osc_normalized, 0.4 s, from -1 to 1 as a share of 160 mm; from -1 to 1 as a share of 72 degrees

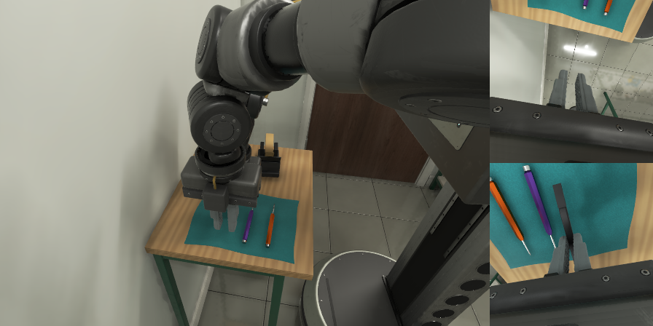R 536 10 58, 0 0 -100, 99 -14 0, 9. L 538 217 207, 0 0 -100, -99 15 0, 14. Base. Camera 489 521 589, 4 -77 -63, -100 -5 0

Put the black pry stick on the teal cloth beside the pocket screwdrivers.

[-0.309, 0.210, -0.170, -0.002, -0.003, -0.008, 1.00, 0.000, 0.000, 0.000, 0.000, 0.000, 0.000, 0.74, 0.000, 0.000, 0.000]
